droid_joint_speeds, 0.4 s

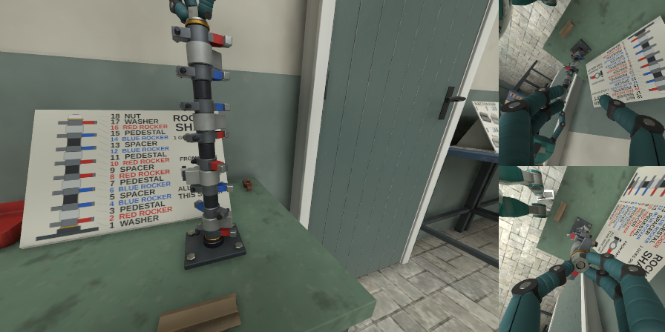R joints 144 83 -82 113 123 -102 61, 407 -218 391, 2 -1 -100, 100 5 2, 13, tips 0 -18 145, 12 14 146, -12 10 147. L joints 115 62 -45 99 -60 84 89, 459 25 427, -4 -62 -79, 96 20 -20, 48, tips 0 33 146, 12 -32 146, -12 -32 146. Torso joints 385. Base. Head -46 17. Camera 161 -67 254, 67 -68 -30, -72 -70 0

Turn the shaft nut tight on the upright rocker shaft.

[0.13, 0.00, -0.17, -0.02, 0.03, 0.05, 0.64, 1.00, 0.000, 0.000, 0.000, 0.000, 0.000, 0.000, 0.000, 0.000, 0.000, 0.00, 0.00, 0.00, 0.00, 0.00, 0.00, 0.00, 0.62, 0.000, 0.000, 0.000, 0.000, 0.000, 0.000, 0.000, 0.000, 0.000, -0.001, 0.000, 0.000, 0.000, 0.00, 0.00]
